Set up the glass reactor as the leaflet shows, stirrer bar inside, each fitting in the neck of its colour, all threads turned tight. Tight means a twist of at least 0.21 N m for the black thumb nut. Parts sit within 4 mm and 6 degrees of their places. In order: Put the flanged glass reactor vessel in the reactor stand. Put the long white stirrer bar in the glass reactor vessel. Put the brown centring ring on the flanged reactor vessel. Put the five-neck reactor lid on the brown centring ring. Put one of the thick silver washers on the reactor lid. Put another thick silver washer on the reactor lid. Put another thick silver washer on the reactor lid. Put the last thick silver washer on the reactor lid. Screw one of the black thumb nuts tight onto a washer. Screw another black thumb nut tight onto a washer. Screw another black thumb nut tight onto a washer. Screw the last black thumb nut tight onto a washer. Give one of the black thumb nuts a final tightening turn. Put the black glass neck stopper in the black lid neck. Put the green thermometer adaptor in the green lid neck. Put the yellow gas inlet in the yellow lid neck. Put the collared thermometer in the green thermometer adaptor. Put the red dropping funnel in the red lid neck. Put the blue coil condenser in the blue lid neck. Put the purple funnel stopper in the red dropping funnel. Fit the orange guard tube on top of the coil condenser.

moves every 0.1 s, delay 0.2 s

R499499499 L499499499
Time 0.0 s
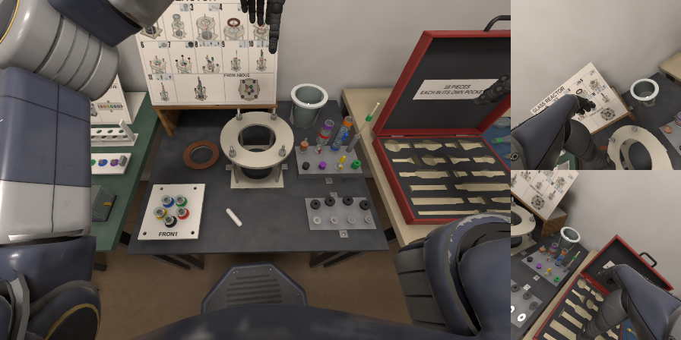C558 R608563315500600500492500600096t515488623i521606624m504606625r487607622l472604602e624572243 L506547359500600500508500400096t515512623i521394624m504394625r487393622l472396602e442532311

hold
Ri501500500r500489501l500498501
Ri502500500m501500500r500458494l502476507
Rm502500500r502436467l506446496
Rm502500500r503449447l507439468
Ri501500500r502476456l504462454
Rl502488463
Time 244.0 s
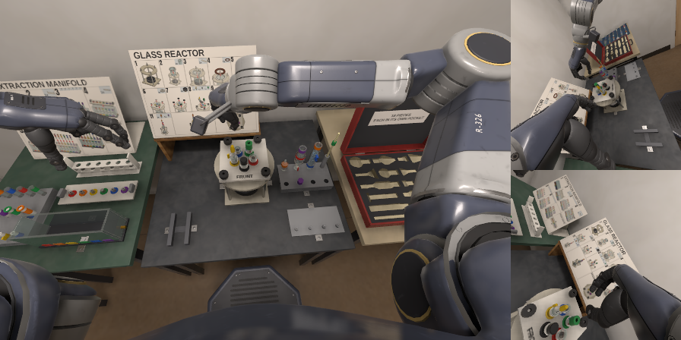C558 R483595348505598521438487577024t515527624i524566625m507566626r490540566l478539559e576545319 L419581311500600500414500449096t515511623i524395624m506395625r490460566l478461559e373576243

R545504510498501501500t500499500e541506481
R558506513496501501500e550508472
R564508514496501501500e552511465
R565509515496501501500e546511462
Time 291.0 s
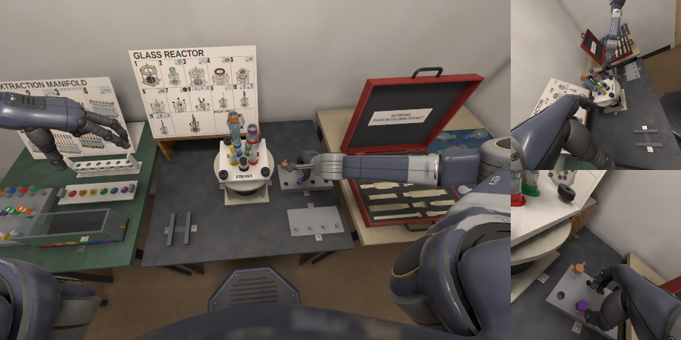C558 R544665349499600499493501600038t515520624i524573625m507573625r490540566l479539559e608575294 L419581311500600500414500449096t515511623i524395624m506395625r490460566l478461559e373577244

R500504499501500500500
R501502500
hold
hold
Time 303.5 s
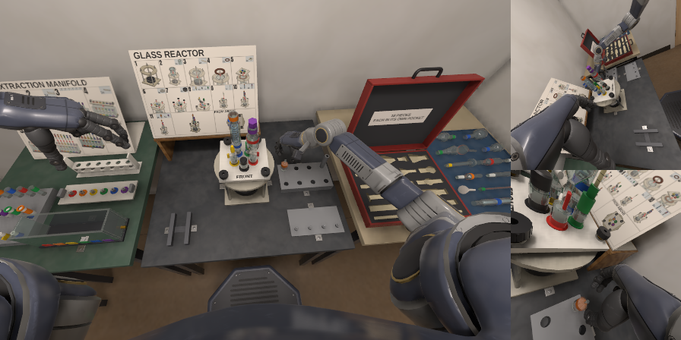C558 R530659366500600500430500571040t515519624i524574625m507574625r490540566l479539560e594607286 L419580311500600500414500449096t515511623i524395624m506395625r490460566l478461559e373576244

R500522499t501505499i499499500r500500499
R501514499t500503500i500498500m500497500r501500500e497502501
R501507499t500504500i500496500m500495500r501500500
Rm500495500r500500501
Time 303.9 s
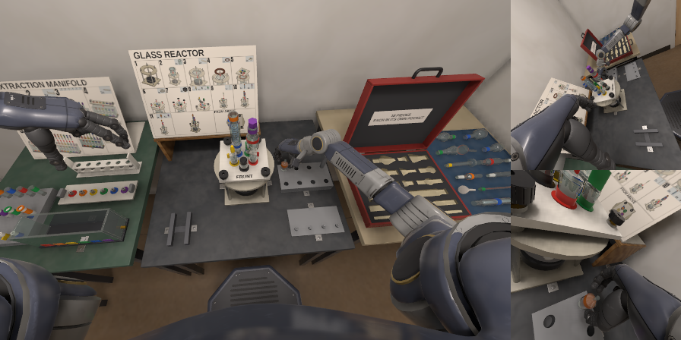C558 R530669366500600500430500571037t515521624i524573625m507573625r490540566l479539560e592611285 L419580311500600500414500449096t515511623i524395624m506395625r490460566l478461559e373576244

Rt500503501i500496501m500495500r499500500
Rt500503500i500496500m500495500
Rt500504500i500496500m500495500
Rt500505500i500494500m500495500
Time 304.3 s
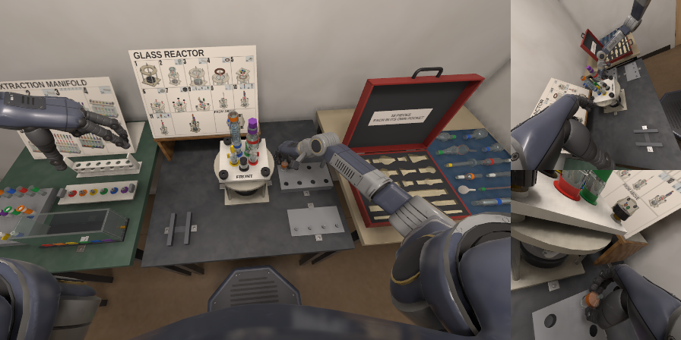C558 R530671366500600500430500571028t515525624i524569626m507567625r490540566l479539560e592611285 L419580311500600500414500449096t515511623i524395624m506395625r490460566l478461559e373576244

Rt500499500m500499500
Rt500499500i500495500
Rt500507498i499498499m500496498l500500499
Rt501515496i499497498m499493497r500500497l500500498
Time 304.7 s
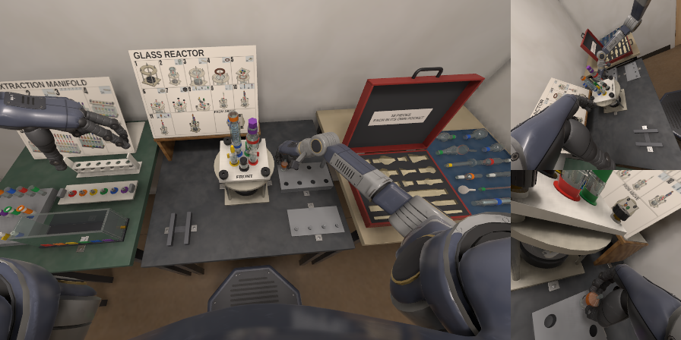C558 R530671366500600500430500571023t515526625i524564626m507564626r490540566l479539560e592611285 L419580311500600500414500449096t515511623i524395624m506395625r490460566l478461559e373576244

Rt501513497i499498499m500495498l501500497
R500498499t501512497i499496499m500494498r500500497
R500491499t501512497i499495499r500500497l501501497
R501482499i499494498r500500497
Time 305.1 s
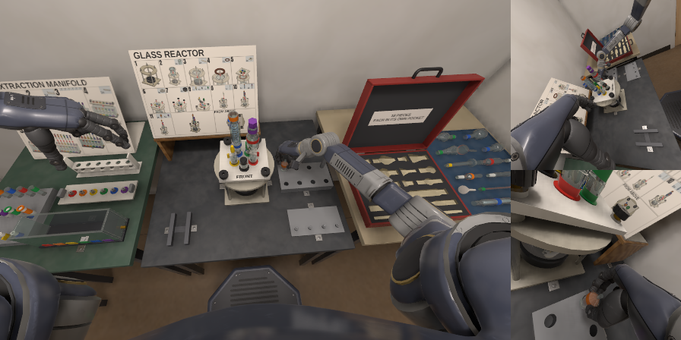C558 R530671366500600500430500571021t515528624i524564625m506564625r490540564l479539557e592611285 L419580311500600500414500449096t515511623i524395624m506395625r490460566l478461559e373576244

R500473499r500500497l500500498
R498464499r500501497l500500498
R494452499e509482512
R489442497r500501497l500501498e509477518
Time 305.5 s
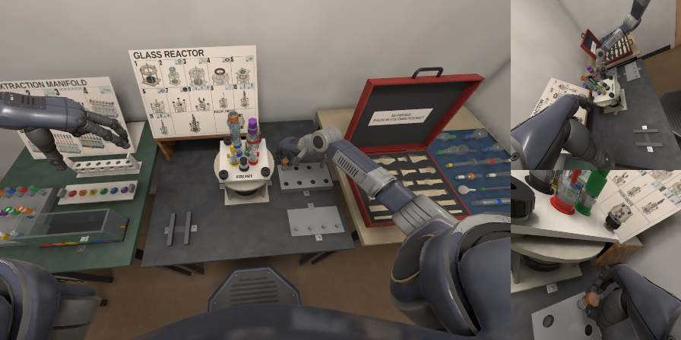C558 R530664366500600500430500571021t515528624i524564625m507563625r490540561l479540555e593609285 L419580311500600500414500449096t515511623i524395624m506395625r490460566l478461559e373576244

R484438496t500513497m499493498l500501498e505475522
R479439495t501515496i499494498m499492497r500501498e500474525
R476439495t500513497i499495499m499493498l500501499e496471527
R474440495t500512497r500501499l500501499e491469529
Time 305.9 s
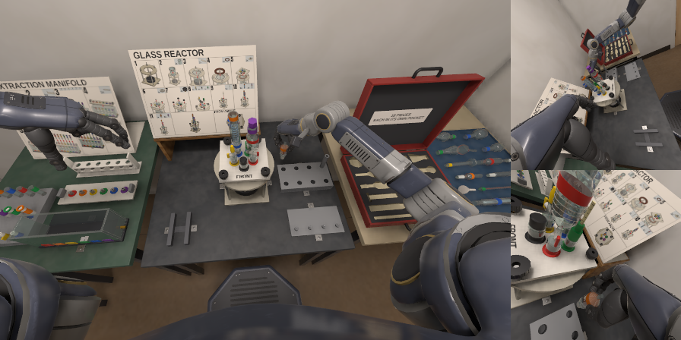C558 R524636365500600500430500571020t515528624i524564625m506563626r490541557l478541552e596597295 L419580311500600500414500449096t515511623i524395624m506395625r490460566l478461559e373576244

R473441494r500501499e487467530
R471442493m500493497r500502499e483465530
R469443493e478464529
R468444494e476464526
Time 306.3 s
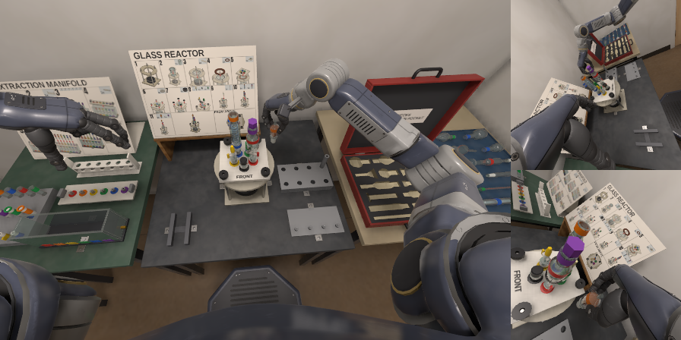C558 R513613364500600500430500571020t515528624i523564625m506563626r490542556l478542551e593586304 L419581311500600500414500449096t515511623i524395624m506395625r490460566l478461559e373576244

R468447494e471464524
R468452493e470465520
R470461493
R474470494
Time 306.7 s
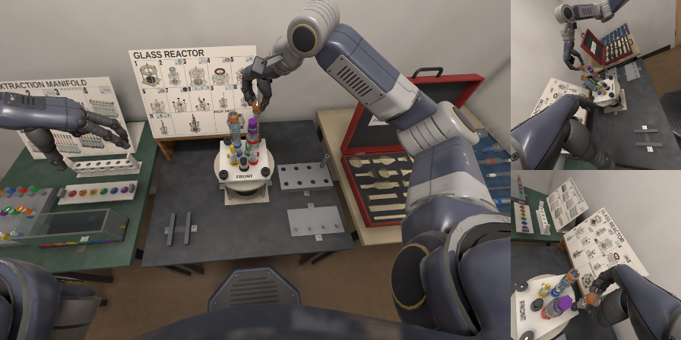C558 R499588361500600500430500571020t515528624i523564625m506563626r490543556l478542551e583570316 L419580310500600500414500449096t515511623i524395624m506395625r490460566l478461559e373576244

R479484495
R484496496
R492504497
R498507498
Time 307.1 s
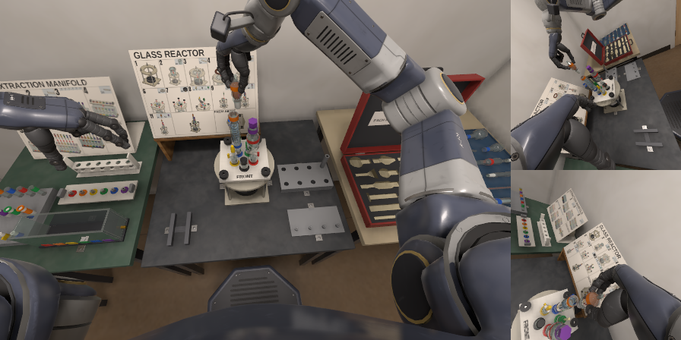C558 R487575359500600500430500571020t515528624i523564625m506563626r490543556l478542551e572560321 L419580310500600500414500449096t515511623i524395624m506395625r490460566l478461559e373576244

R501506499
hold
hold
hold
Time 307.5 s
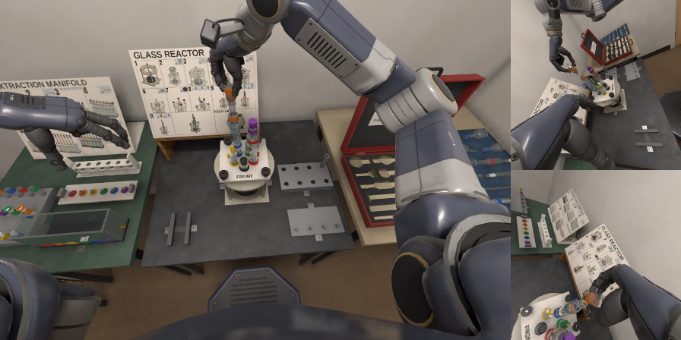C558 R484577358500600500430500571020t515528624i523564625m506563626r490543556l478542551e570561322 L419580310500600500414500449096t515511623i524395624m506395625r490460566l478461559e373576244

hold
hold
Rt499511497
R502500498
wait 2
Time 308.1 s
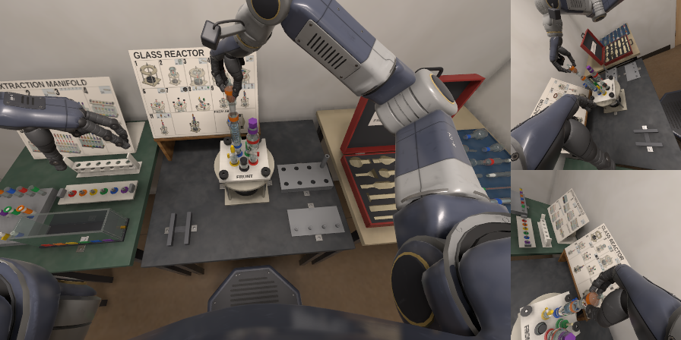C558 R484578358500600500430500571020t515528624i523564625m506563626r490543556l478542551e570561322 L419580310500600500414500449096t515511623i524395624m506395625r490460566l478461559e373576244

hold
R501501498501500501500
R502504496
R502507497501500501500
R502509498
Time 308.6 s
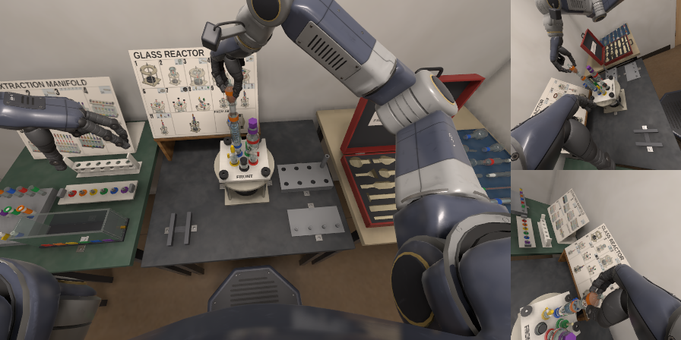C558 R484578358500600500430499571021t514528624i523564625m506563626r490543556l478542551e571562321 L419580310500600500414500449096t515511623i524395624m506395625r490460566l478461559e373576244

R501511499
R501512499
R501512499t500513497i500494498e502503499
R501509499e502503499
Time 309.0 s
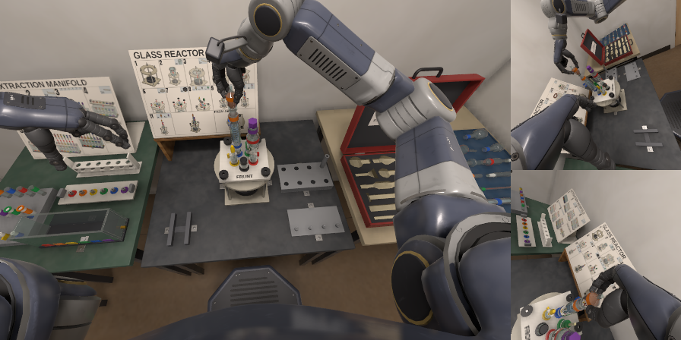C558 R484583357499600501430498571021t514528624i523564625m506563626r490543556l478542551e572566321 L419580310500600500414500449096t515511623i524395624m506395625r490460566l478461559e373576244

R501504498e499502500
hold
hold
hold
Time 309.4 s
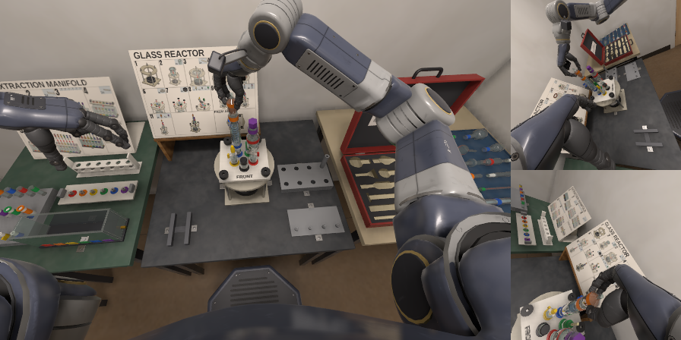C558 R484586357499600501430498571020t514528624i524563625m506563625r490543556l478542551e573567320 L419581310500600500414500449096t515511623i524395624m506395625r490460566l478461559e373576244

R502499499t500507498i499498499m500496498
R502498499t501500500i500500501m500499500
Rt500498500i500501500m500501500
R501498499t500497500i500503500m500503500
R501491499t500497500i500504500m500504500
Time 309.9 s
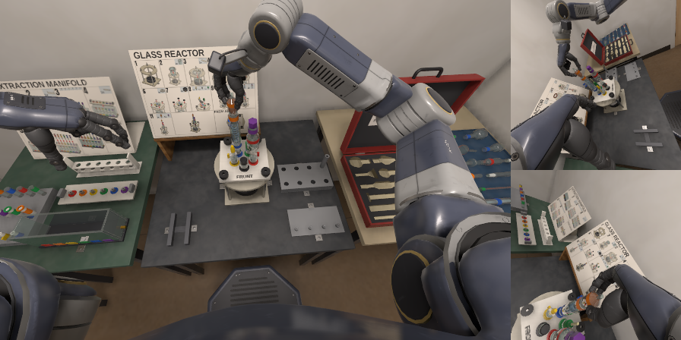C558 R484586357499600501430498571022t514527624i524564625m506564625r490543556l478542551e573567320 L419580310500600500414500449096t515511623i524395624m506395625r490460566l478461559e373576244

R501483499t500493500i500508500m500509500r500499502l500499501
R501477499t500495500r500496504l501497503
R503473498t500499500i500503500m500503500r500499505l501498505
R510475494t501493500i500509500m500508500r500499503
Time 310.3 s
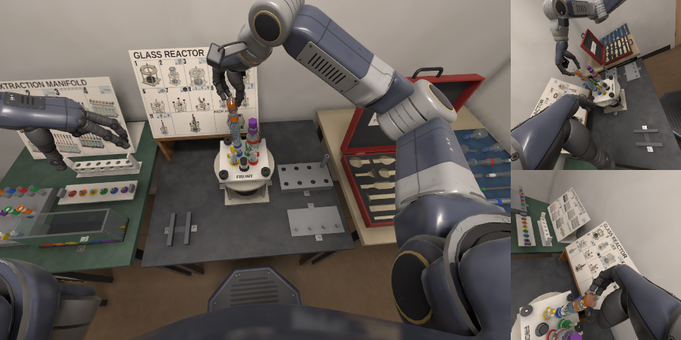C558 R484582357499600501430498571030t514523624i524568626m506569626r490543556l478541551e572565321 L419580310500600500414500449096t515511623i524395624m506395625r490460566l478461559e373576244

R520481488t501489500i500512500m500511500r499501505l500500502
R535489479l500500502e528497490
R548496470t500494500
R554503466r500500502l500500502
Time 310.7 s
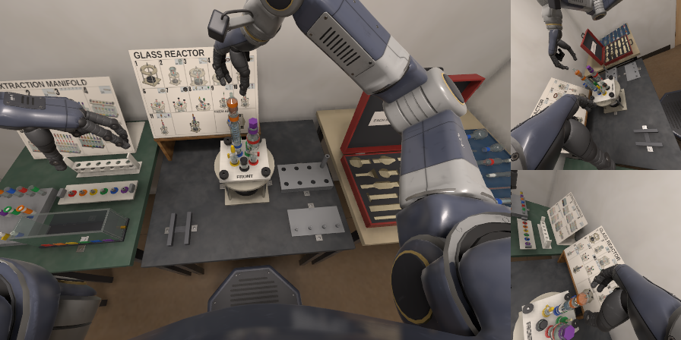C558 R488572355499600501430498571048t515515625i524578625m506579626r490541561l479539556e574560320 L419581310500600500414501449096t515511623i524395624m506395625r490460566l478461559e374576244

R554507466
R548508470l501500502e539517471
R540509475r500499501e532516472
R528507482
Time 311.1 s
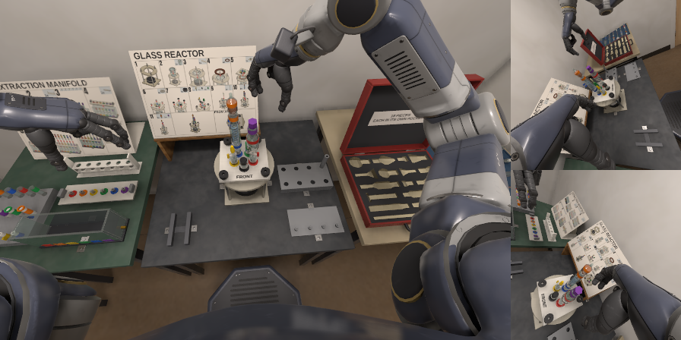C558 R510573341498600502430497571060t515509625i524584625m506584626r490541565l478539558e593566311 L419581310500600500414500449096t515511623i524395624m506395625r490460566l478461559e373577244

R517504489
R508502494
hold
hold
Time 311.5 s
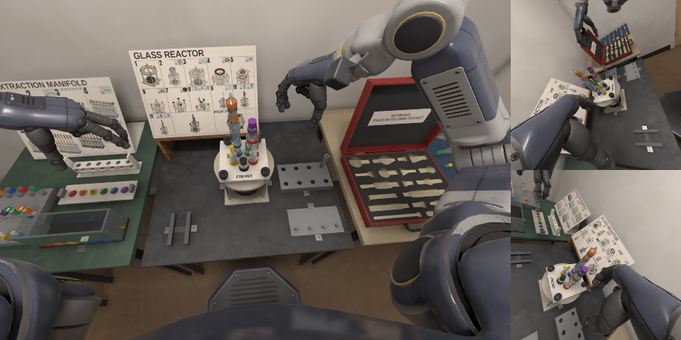C558 R523576334499600502430498571060t515509625i524584625m506584626r490540566l479539559e603572301 L419580311500600500414500449096t515511623i524395624m506395625r490460566l478461559e373576244

hold
hold
hold
hold
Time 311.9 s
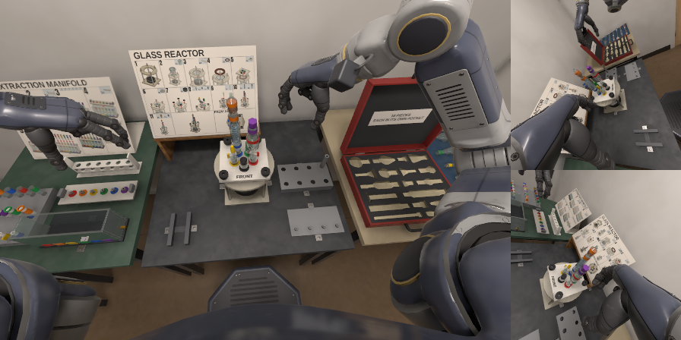C558 R524576333499600501430498571060t515509625i524584625m506584626r490540566l479539559e604572301 L419581311500600500414500449096t515511623i524395624m506395625r490460566l478461559e373576244

hold
hold
hold
hold
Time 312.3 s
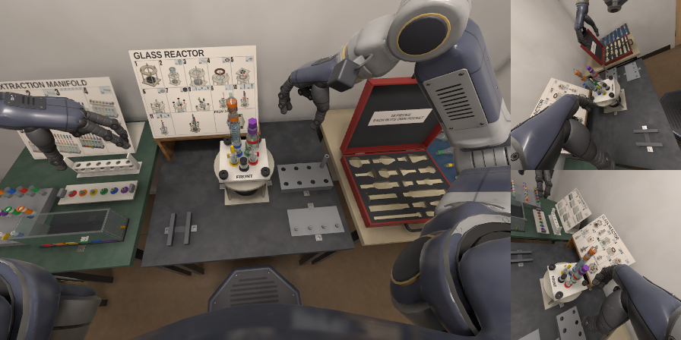C558 R523576333499600501430498571060t515509625i524584625m506584626r490540566l479539559e604572301 L419581311500600500414500449096t515511623i524395624m506395625r490460566l478461559e373576244

hold
